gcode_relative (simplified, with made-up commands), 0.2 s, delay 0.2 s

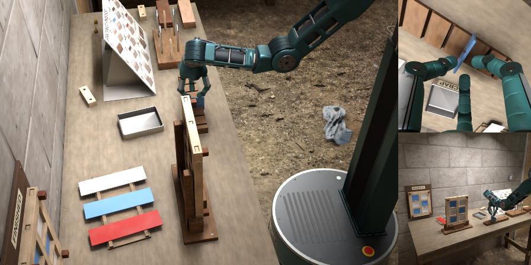R 581 -91 900, 0 -9 -100, -8 99 -9, 25, tips 0 -21 153, 18 10 153, -18 10 152. Base. Camera 662 1165 1926, -6 -72 -70, -100 9 -2

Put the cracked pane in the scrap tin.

G91 G1 X0.1 Y-0.3 Z-14.0 A0.0 B0.0 C0.0 S7.1
M100 (thumb) 0.0 4.6 0.1
M100 (index) -3.7 -2.1 0.2
M100 (middle) 2.9 -2.7 0.1
